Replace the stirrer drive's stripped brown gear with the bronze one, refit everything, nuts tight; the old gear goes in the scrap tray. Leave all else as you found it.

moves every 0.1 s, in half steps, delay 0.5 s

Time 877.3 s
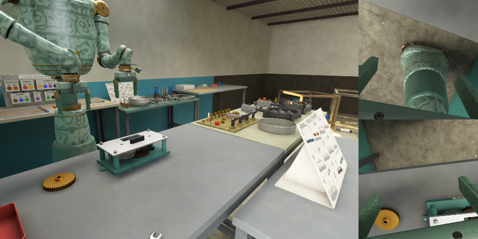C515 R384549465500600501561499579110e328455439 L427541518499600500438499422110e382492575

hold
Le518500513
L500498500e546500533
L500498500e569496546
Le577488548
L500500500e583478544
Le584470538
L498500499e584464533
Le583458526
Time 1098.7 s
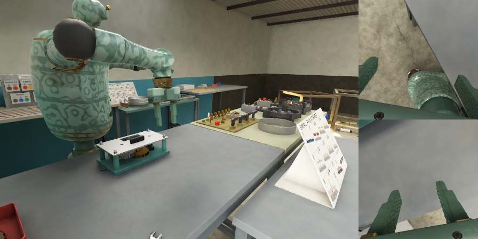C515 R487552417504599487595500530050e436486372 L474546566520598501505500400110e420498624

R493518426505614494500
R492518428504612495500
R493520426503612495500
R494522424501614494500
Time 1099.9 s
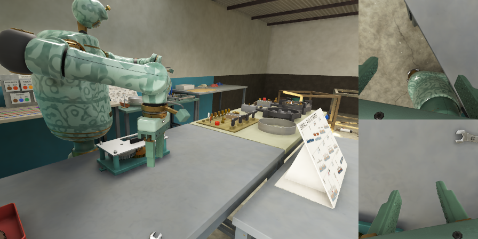C515 R482565372499600501453500411050e413493362 L474546566520598501505500400110e420498624

R493542426498612499500
R494550429498606499500e528508507
R493556435500594500500e536512513
R499550455498566499500e536514513
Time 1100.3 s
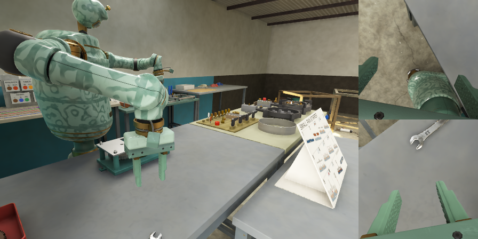C515 R481571356500600500404500474050e412494362 L474546566520598501505500400110e420498624

R497542479498534499500
R499524493498514499500
hold
hold
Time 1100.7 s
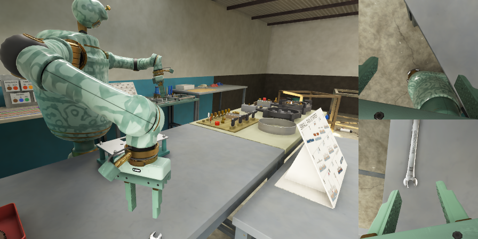C515 R480583340500600501415499553050e418496364 L474546566520598501505500400110e420498624

hold
R490514489500500500478
R483528479
R486540482
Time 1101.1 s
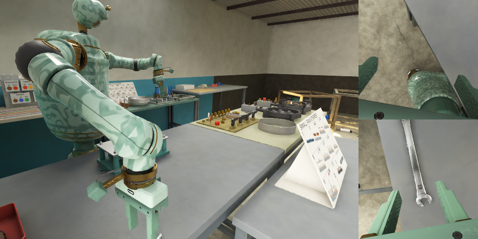C515 R480588339500600500421500561050e421498365 L474546566520598501505500400110e420498624

R494542493
R500534500
R500522500
hold
hold
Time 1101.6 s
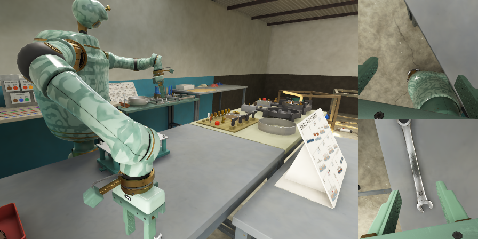C515 R478592336500600500421500561050e423500366 L474546566520598501505500400110e420498624

hold
R500500500500500500472
hold
hold
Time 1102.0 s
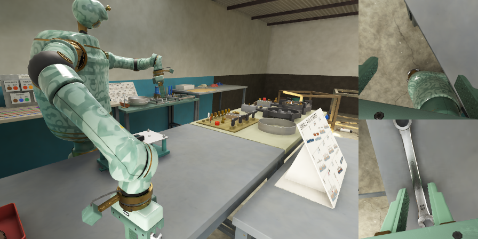C515 R477599336500600500421500561028e426503367 L474546566520598501505500400110e420498624

hold
hold
hold
R500484500
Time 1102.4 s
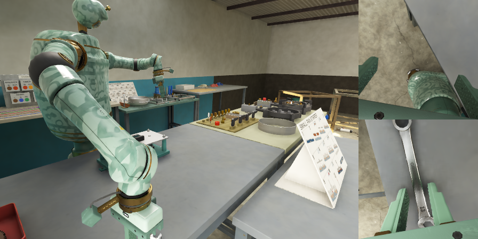C515 R477599336500600500421500562013e426503367 L474546566520598501505500400110e420498624

R499470502500496500500
R497456512499478502500
R494448526496456503500
R493446543495426502500
R493450556495402502500
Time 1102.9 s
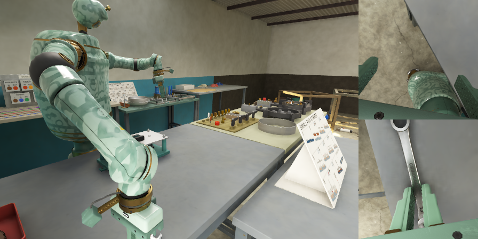C515 R477598336500600500421500561013e425503367 L474546566520598501505500400110e420498624

R493456565496388503500
R492464567499384502500
R495470566502386501500
R494472568502384501500
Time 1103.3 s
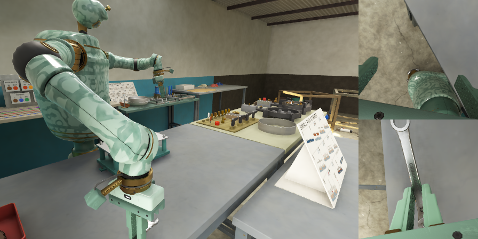C515 R476586342500600496403501526013e417497363 L474546566520598501505500400110e420498624

R492474567500386500500
R492476569500386500500
R492478567502386501500
R492478567501386503500
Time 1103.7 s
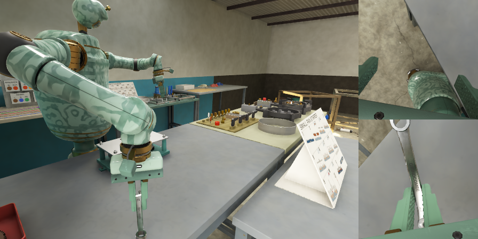C515 R475579356503600496416500446013e408494361 L474546566520598501505500400110e420498624

R492480569501384503500
R492482569502386501500
R492482569502386501500
R491482566502386501500
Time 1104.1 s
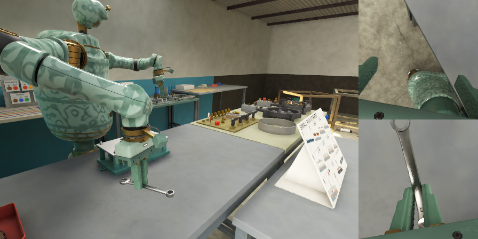C515 R474574370505600499484500401013e404493360 L474546566520598501505500400110e420498624

R491484566502386501500
R491486566500386500500
R492486567500384500500
R491488566500384500500
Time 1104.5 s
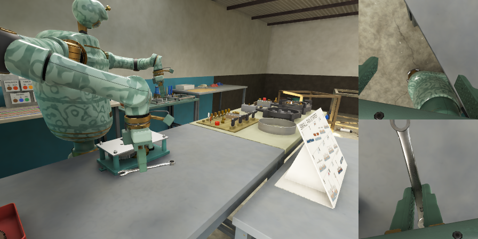C515 R472571383504600502554500416012e405492360 L474546566520598501505500400110e420498624

R491488566501386503500
R491490566501386503500e540502510 Le499500502
R491492566500386500500e545498513
R491492565500386500500
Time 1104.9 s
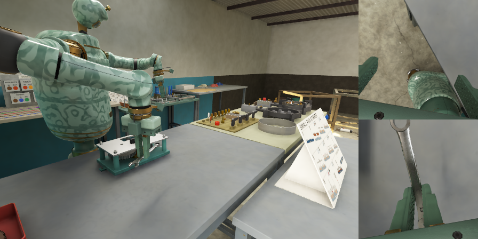C515 R471568397501600505599500484012e408493361 L474546566520598501505500400110e420498624

R490498564499386502500
R491502560502394501500
R493508548502418501500
R494512531500446500500
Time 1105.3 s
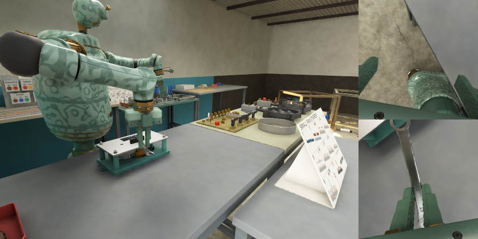C515 R469566411497600504578500562012e416493363 L474546566520598501505500400110e420498624

R498510514500472500500
hold
hold
hold
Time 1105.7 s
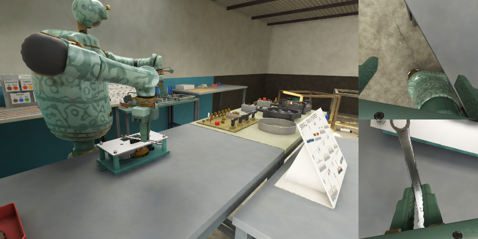C515 R467566423495600501516500599012e426494367 L474547566520598501505500400110e420498624

R500498500 B500502498
B498508492
B497518483
B495527474
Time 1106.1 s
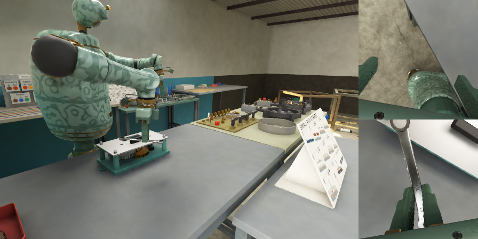C515 R467568425495600500504500600012e428495368 L474546566520598501505500400110e420498624

B494535467
B493542460
B493547455
B492551451
B492552451
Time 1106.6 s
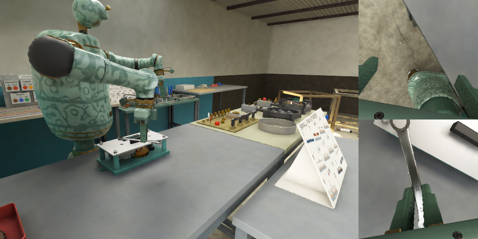C515 R463568426495600501508500600012e420495372 L475546567520598501501501400110e424498628

B492551451
B492550453
B493545457
B494539462
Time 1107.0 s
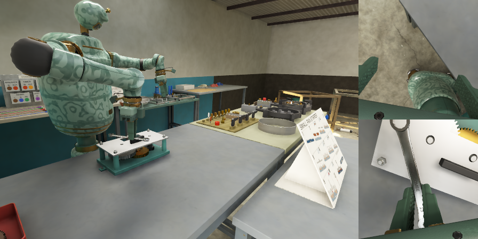C515 R447568435495600501521500598012e399495385 L478546573520598498488500401110e435498639

B494532469
B495525477
B497515486
hold
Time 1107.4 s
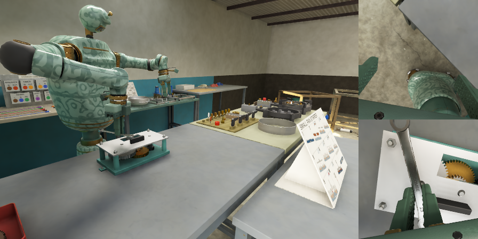C515 R435568444495600502533500594012e379495403 L482546578519598496476500403110e449498650

hold
hold
hold
hold
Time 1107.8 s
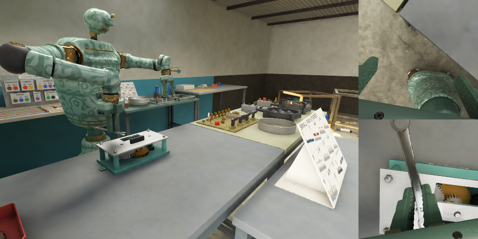C515 R427567452495600502541500591012e369495413 L485546581519598494468500405110e457498654

hold
hold
R486504498
R467508495
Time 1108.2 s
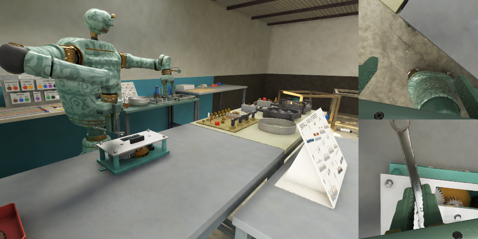C515 R426568452495600502541500591012e369495413 L485546580519598494467500406110e457498654

R438516491
R416524486500502500500
R408528485
R413526483
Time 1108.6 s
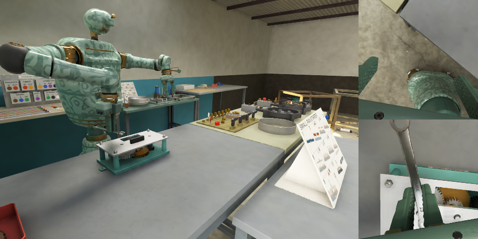C515 R426568452495600502541500591012e368495413 L485546581519598494467500406110e457498654

R437524488
R466520493499502502500
R494514495
R511504496500504500500
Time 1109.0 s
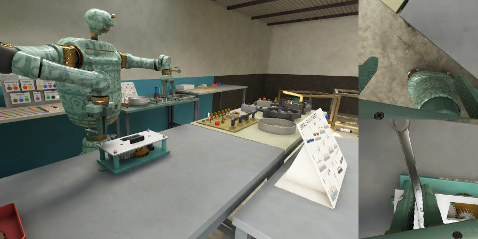C515 R412572450496600502542500591012e353494414 L485546581519598494467500406110e457498654

R518498500500506500500
R519498502500510500500
R522498500499512497500
R522500500499514497500
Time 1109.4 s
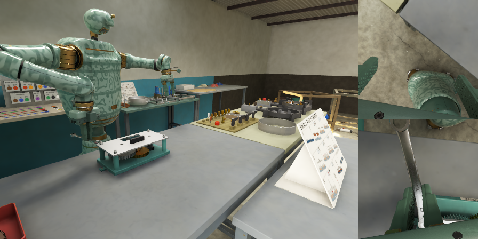C515 R402577447495600502543500590012e345493415 L485546581519598494467500406110e457498654

R514500504500520500500
R509498509500526500500
R514498513499540497500
R520498518501556498500
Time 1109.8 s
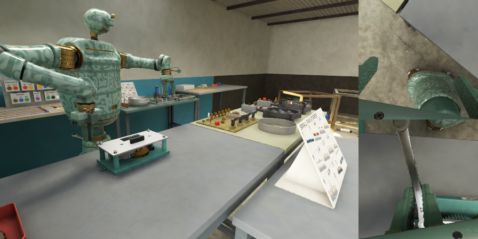C515 R404577448495600503547500588012e348494415 L485546581519598494467500406110e457498654

R529498523501572498500
R538498522499584497500
R545498517499592497500
R549498512499596497500
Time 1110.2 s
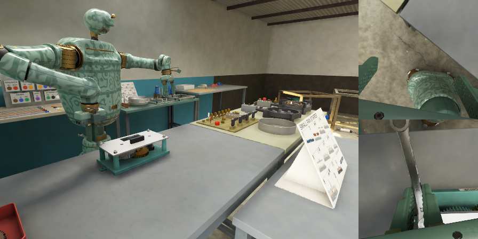C515 R407577449495600503559501580012e352495414 L485546581519598494467500406110e457498654

R554498503499598497500e540502499
R554498494499596497500
R551498486499590497500
R546498482497580496500
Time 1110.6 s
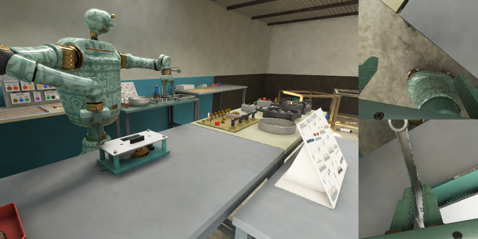C515 R413577454497600505594501534013e358497414 L485546581519598494467500406110e457498654

R535498481497562496500
R528498482497546496500
R520498485497530496500
R515498487
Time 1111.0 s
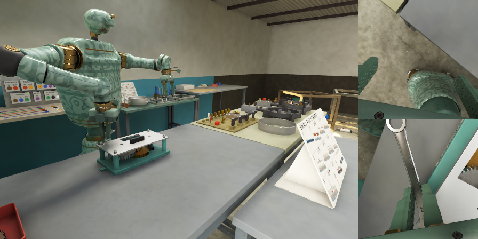C515 R421577455499600506598502478013e366498414 L485546581519598494467500406110e457498654

hold
hold
R503498493497496496500
R498498499497486496500
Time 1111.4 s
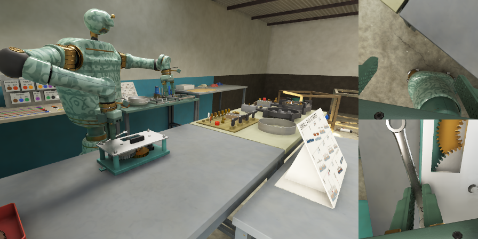C515 R426577454501600505584502446013e368498414 L485546581519598494467500406110e457498654

R498498513497486496500
R503496526
R509488533
R509482533500496500500
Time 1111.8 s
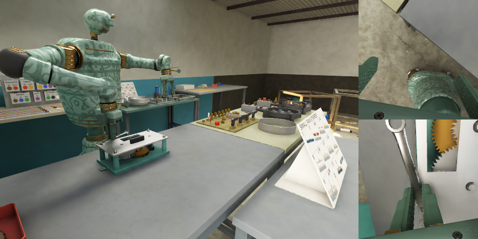C515 R426577454502600505585501448013e367498414 L485546581519598494467500406110e457498654

R510480529500482500500
R512480530502464501500
R522478542502434501500
R531476557500408500500
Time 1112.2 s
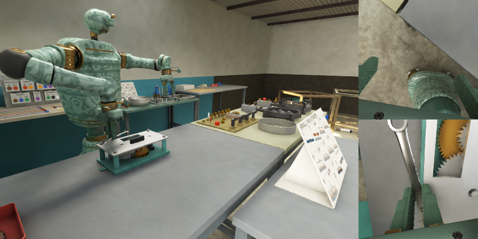C515 R427575459502600504588500452012e370499414 L485546581519598494467500406110e457498654

R537474566500392500500
R539478567500390500500e592482530
R538486565502392501500e589478536
R533494560500398500500
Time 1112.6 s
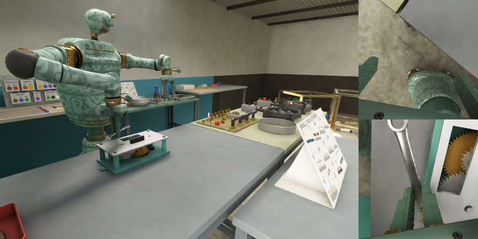C515 R430572465501600505597500476012e377499415 L485546581519598494467500406110e457498654

R525506545500422500500
R516514527501452498500
R506512512503478499500
hold
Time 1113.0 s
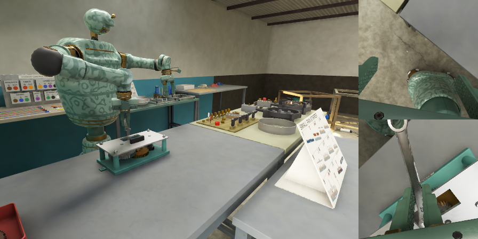C515 R439568480497600504580500560012e396495421 L485546581519598494467500406110e457498654

R499498502500500500500
hold
R500498500
hold
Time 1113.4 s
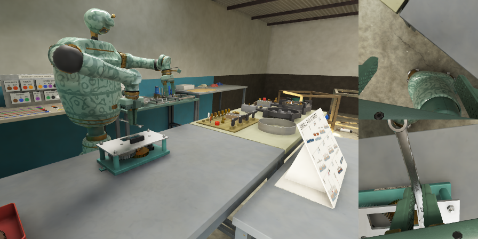C515 R442570485496600503558500581012e405495425 L485547581519598494467500406110e457498654

hold
R498500499
R498500499
hold
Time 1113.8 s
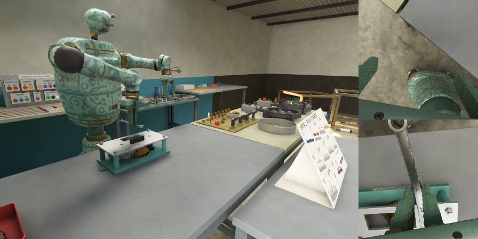C515 R442570485496600503558500581012e405495425 L485547581519598494467500406110e457498654

hold
R502504510
R505512522500502500500
R508520539500504500500
R508526548500506500500
R511526538
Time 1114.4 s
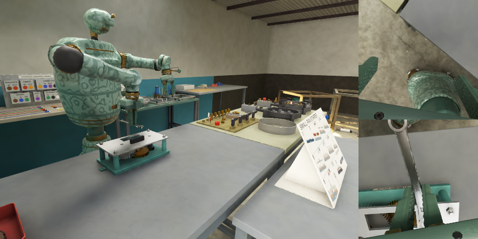C515 R441570485496600503558500581012e404495425 L485546581519598494467500406110e457498654

R512520521
R514510504501502498500
R515502496500504500500
R517500497500506500500
